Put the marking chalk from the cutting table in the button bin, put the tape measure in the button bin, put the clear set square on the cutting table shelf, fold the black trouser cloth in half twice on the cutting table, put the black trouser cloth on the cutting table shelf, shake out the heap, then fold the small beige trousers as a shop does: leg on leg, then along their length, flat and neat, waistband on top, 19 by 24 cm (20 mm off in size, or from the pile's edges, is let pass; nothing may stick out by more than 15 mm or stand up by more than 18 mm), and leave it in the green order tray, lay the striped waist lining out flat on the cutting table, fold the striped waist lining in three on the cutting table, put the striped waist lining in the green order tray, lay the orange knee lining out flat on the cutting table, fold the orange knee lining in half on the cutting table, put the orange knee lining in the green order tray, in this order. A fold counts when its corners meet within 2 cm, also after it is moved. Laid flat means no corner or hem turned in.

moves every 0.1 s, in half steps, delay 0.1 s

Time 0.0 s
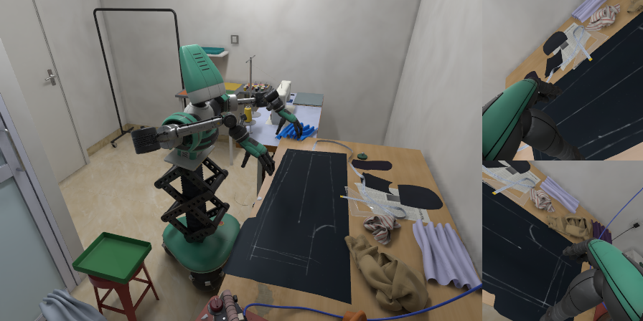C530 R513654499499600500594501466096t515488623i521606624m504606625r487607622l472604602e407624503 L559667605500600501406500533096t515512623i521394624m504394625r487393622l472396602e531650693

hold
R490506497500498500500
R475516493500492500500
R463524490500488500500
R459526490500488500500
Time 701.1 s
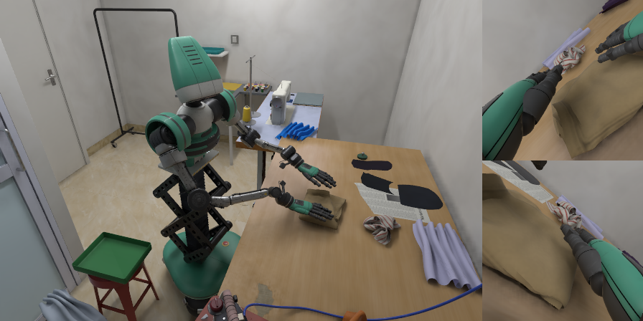C530 R573731508535593491591464478030t558603574i527644597m504652604r482645597l460623585e451692498 L588717550528593478425536556029t555397575i526358599m505347602r483355597l460377585e510692646

R464500518500496500500t496502500m500503497 L498518500
R462502518500496500500t501500500 L498518500
R465504516500496502500m500503496 L500516500
R471508515500496502500m500502497 L500516500
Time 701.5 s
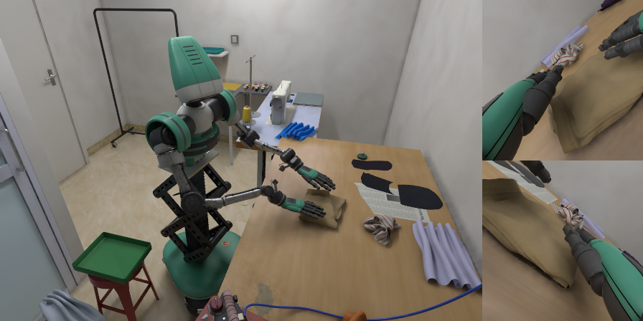C530 R565731512535593492591464481029t554605574i527644597m504653603r482645597l460623585e444695497 L587721550528593478425536556029t555397575i526358599m505347602r483355597l460377585e509693645

R483520510t501499500m500500499 L500516500
R492534505m500499501 L500516500
R500540500t499500500m500499501 L500516500i501498497
R500542500 L500518500
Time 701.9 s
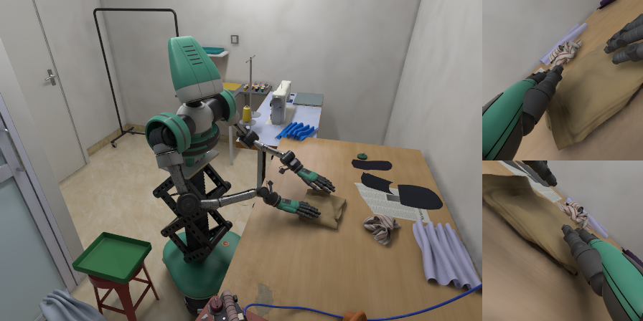C530 R561735514535594493592465482030t556604574i527644597m504654601r482645597l460623585e440696497 L588724550528593478425536556029t555397575i526358599m505347602r483355597l460377585e508694645

R500534500t499500500 L498514500
R500524500e500500502 L498510500
R500514500500500500500
Rt501500500
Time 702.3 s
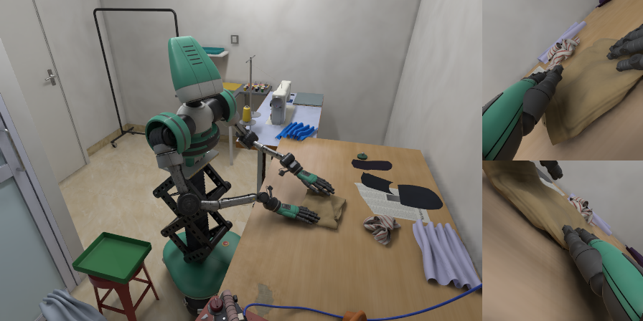C530 R562742514535593493592464482031t555604574i527644596m504654601r483646596l460623585e440697499 L587727550528593478425536556029t555397575i527359600m505347602r483355597l460377585e507695645

Rt500501500i500498502m500498502r500498502
hold
Rt500500501m500498503r500497503
R498506498i500498503m500498503 L502500502
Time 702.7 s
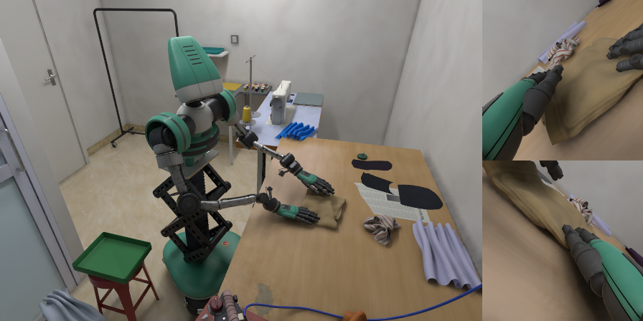C530 R562742514536593493591463483030t555604574i527644595m504654600r483646596l460623585e440697499 L587727550528593478425536556029t555397575i527359600m505347602r483355597l460377585e507695644

Rt502499500 L502504504
Ri500497503m500497503r499498503 L505508508
L505512512
Rt500500501i500497503m500497503 L507514513
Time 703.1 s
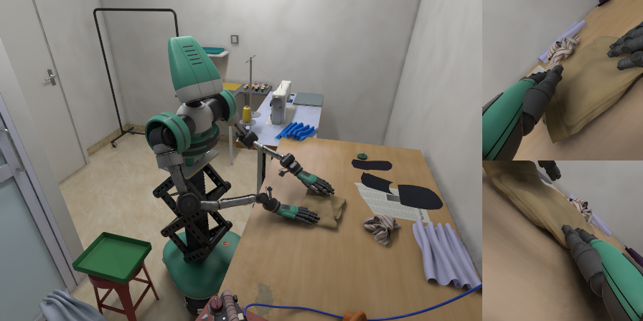C530 R562742514536593493591463483031t556604574i527645596m504654601r483645597l460623585e440697499 L588728551528593478425536556029t555397575i527359600m505347602r483355597l460377585e507695645

L508514515
Rt499500500m500497504 L508514515
Rt498501500r500498502 L508516515
Rt496502500 L508516515
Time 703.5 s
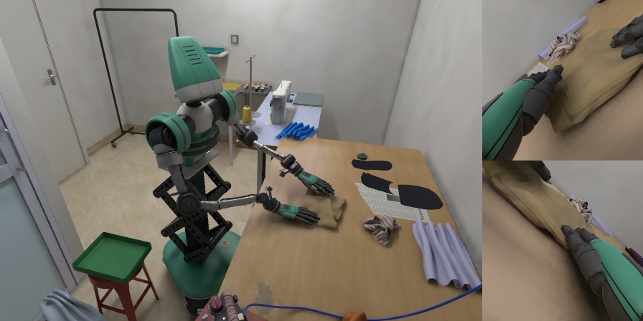C530 R562742514537593493591463483031t557603575i527644596m504654601r482645597l460623585e440697499 L589731554528593478425536556029t555397575i527359600m505347602r483355597l460377585e507694647

Rt494502500i501497504r500498502 L508516515
Rt498501500 L508516515
Rt502499500 L508518515
Rm500497503 L507516513
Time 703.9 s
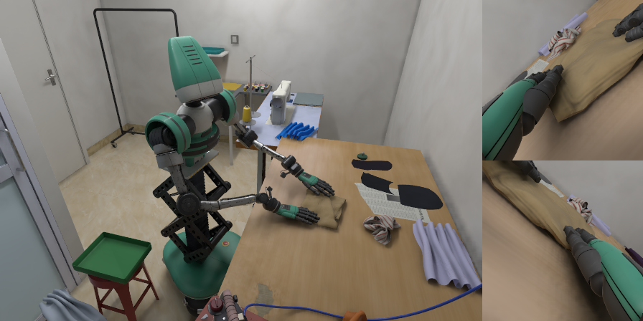C530 R562742514537593493591463483029t552605574i527644597m504654602r482645598l460623585e440697499 L591735557528593478425536556029t555397575i527359600m505347602r483355597l460377585e507694648

L507512509i500497496
Ri500497503m500497503 L505508508i500497495
L502506504i500496495
Rt501500500 Li499496494
